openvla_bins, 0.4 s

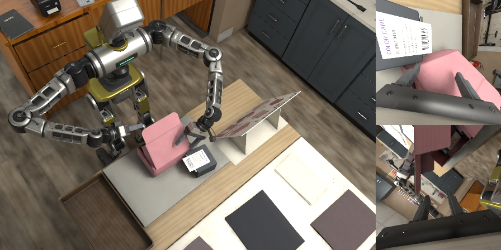R -232 7 1493, 72 -23 65, -65 10 76, 40. L -15 93 1568, -62 68 39, -68 -22 -69, 86. Base. Camera 1546, 9 -50 -86

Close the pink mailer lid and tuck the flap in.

142 127 121 178 150 128 93 128 128 128 128 128 128 200 128 128 128
